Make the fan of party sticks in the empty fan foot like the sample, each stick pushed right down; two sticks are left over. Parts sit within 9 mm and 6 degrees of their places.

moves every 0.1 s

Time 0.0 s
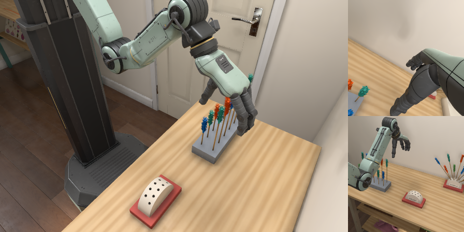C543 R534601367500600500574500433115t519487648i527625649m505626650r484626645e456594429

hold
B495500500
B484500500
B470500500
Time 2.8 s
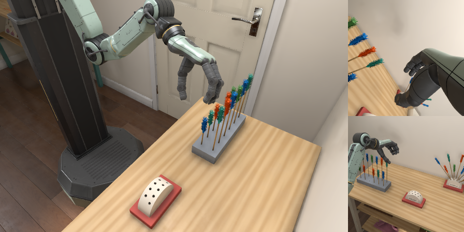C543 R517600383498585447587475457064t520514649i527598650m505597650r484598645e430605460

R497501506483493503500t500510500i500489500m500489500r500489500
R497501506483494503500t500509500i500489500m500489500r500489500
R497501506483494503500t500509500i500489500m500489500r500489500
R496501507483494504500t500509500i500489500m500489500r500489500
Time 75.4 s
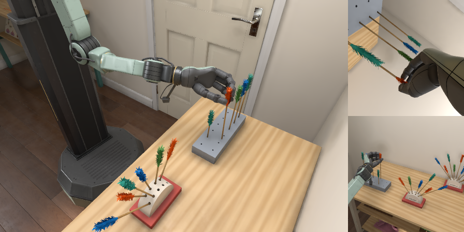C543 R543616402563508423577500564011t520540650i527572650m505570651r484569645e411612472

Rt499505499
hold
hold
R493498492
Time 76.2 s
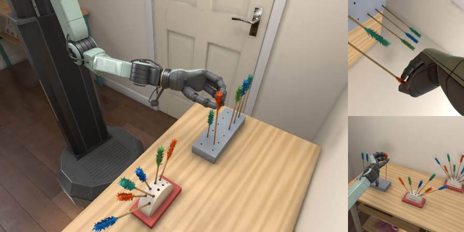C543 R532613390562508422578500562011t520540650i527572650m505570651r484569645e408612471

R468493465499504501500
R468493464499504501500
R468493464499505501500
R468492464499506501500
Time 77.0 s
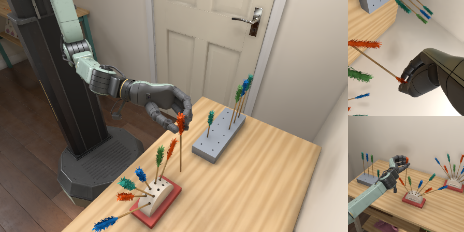C543 R504607360551508414586505551011t520540650i527572650m505570651r484569645e405611465

R467491468499507502500
R471493473499507501500
R476497479499506501500
R485504487
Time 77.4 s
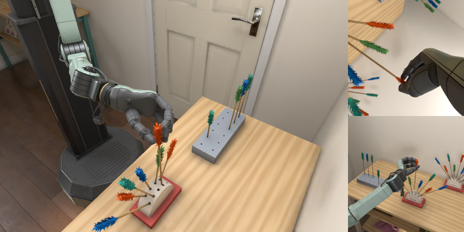C543 R490604347542507409590508542011t520540650i527572650m505570651r484569645e404611462

R493509495
R498507499500501500500
hold
hold
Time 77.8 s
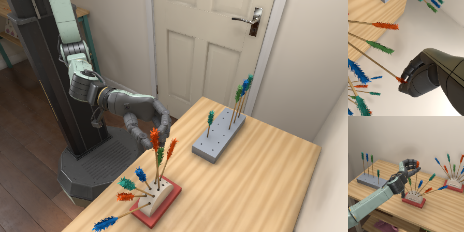C543 R489606346541507409591508542011t520540650i527572650m505570651r484569645e404611462

hold
R499501500
R498502500
R498504501
R499505501
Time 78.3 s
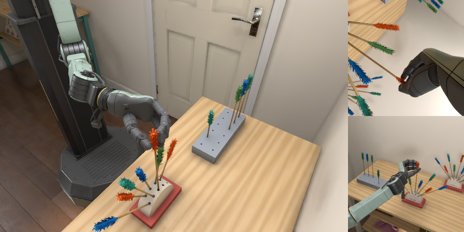C543 R488607346541507409591508542011t520540650i527572650m505570651r484569645e403611462

R500505500
R500505500
R500503500
R500501500
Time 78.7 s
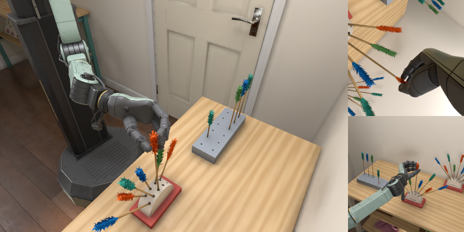C543 R488610346541507409591508542011t520540650i527572650m505570651r484569645e403611463

hold
hold
R500504500
R500508500500500501500
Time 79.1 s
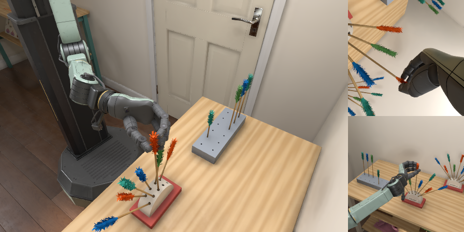C543 R488610346541507409591508542011t520540650i527572650m505570651r484569645e403611463

R501510501499500501500
R503510503498500501500
R504509504498500502500
R505506504498500503500
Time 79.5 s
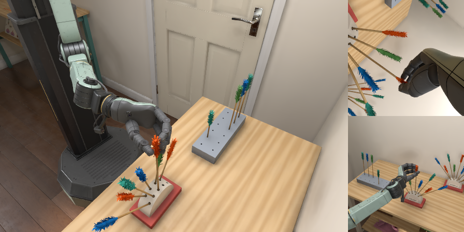C543 R489614347541506409590511541011t520540650i527572650m505570651r484569645e403611464

R503503503498500502500
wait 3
Rt499502499i500499500m500499499
Rt501500500i500499500m500499500
Rt500499500i500501500m500501500r500501500
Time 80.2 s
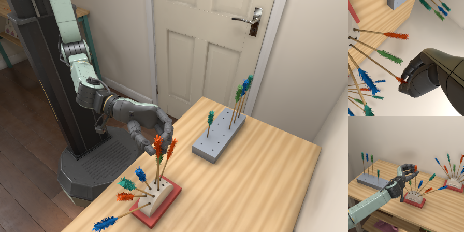C543 R490615348541505409590513541012t520540650i527572650m505570651r484569645e403611464

hold
Rt500499500i500502500m500502500r500502500
Rt500499500i500502500m500502500r500502500
Rt500495500i500505500m500505500r500505500
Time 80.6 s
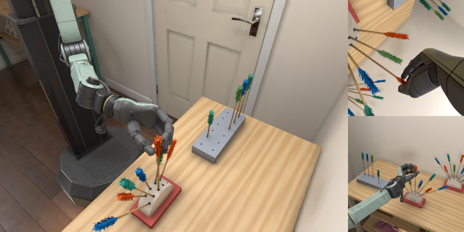C543 R490615348541505409590513541016t520538650i527574650m505572651r484571645e403611464

Rt500495499i500506500m500506499r500507500
Rt500497499i500504500
Ri500501500
Ri500498500
Rt499501500
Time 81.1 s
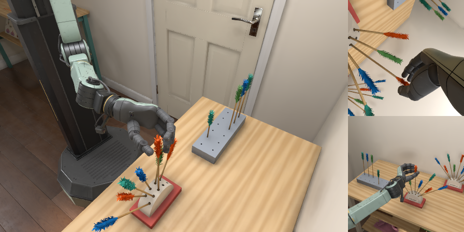C543 R490615348541505409590513541024t520534649i527578650m505578650r484577645e403611464

R498500505
R494500515
R494500526500499500500
R499499534501496499500
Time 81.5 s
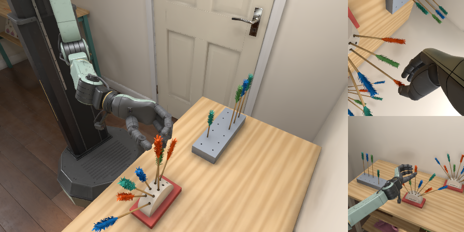C543 R488615354541505409590513542023t519535649i527577650m505578650r484578645e400613470

R508501539502492499500
R520503540502490499500
R528505538502489498500
R532505537502489498500
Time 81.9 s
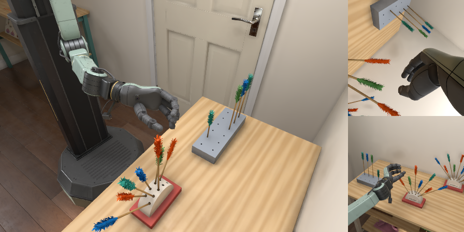C543 R496616372553507416584510554023t519535649i527577650m505578650r484578645e398613477

R533505537502489498500
R533505537502488498500
R533505536503488499500
R533505536503489499500
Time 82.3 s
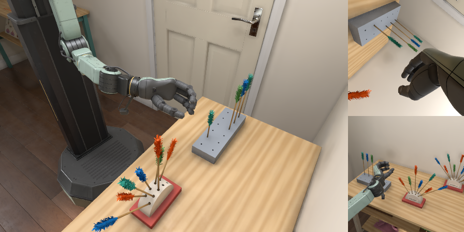C543 R511619389567509426574506567023t519535649i527577650m505578650r484578645e398613478

R533505536502489498500
R533506536502489498500
R532505537502489499500
R532505537502489499500
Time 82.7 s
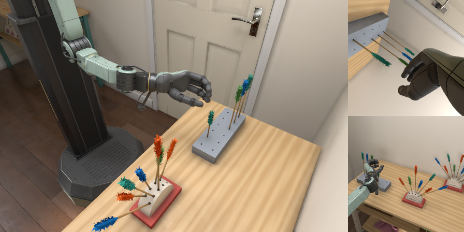C543 R526621406578509438562502578023t519535649i527577650m505578650r484578645e401613476

R533505537502490499500
R533506537502491499500
R532505537502492499500
R532504538502492499500
